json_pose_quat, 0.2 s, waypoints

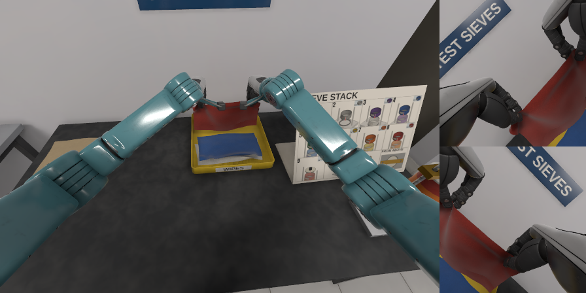R 695 -108 978, 36 5 -93, 93 12 36, 0, tips 15 38 125, 22 51 126, 5 50 126. L 690 63 978, 37 0 -93, -93 2 -37, 0, tips 15 -36 125, 22 -49 125, 3 -47 126. Base. Head 0 48. Camera 150 0 1354, 67 0 -74, 0 -100 0
{"right": {"position": [0.695, -0.108, 0.978], "rotation": [0.121, 0.650, 0.738, 0.138], "gripper": 0.000, "thumb": [0.015, 0.038, 0.125], "index": [0.022, 0.051, 0.126], "middle": [0.005, 0.050, 0.126]}, "left": {"position": [0.690, 0.063, 0.978], "rotation": [0.133, -0.687, 0.702, -0.134], "gripper": 0.000, "thumb": [0.015, -0.036, 0.125], "index": [0.022, -0.049, 0.125], "middle": [0.003, -0.047, 0.126]}, "base": [0.000, 0.000, 0.000], "head": [0.001, 0.839]}

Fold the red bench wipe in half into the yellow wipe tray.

{"right": {"position": [0.713, -0.114, 0.975], "rotation": [0.129, 0.641, 0.742, 0.147], "thumb": [0.016, 0.052, 0.120], "index": [0.021, 0.044, 0.123], "middle": [0.005, 0.045, 0.123]}, "left": {"position": [0.706, 0.057, 0.973], "rotation": [0.144, -0.691, 0.694, -0.141], "thumb": [0.016, -0.050, 0.121], "index": [0.020, -0.041, 0.122], "middle": [0.004, -0.044, 0.124]}}
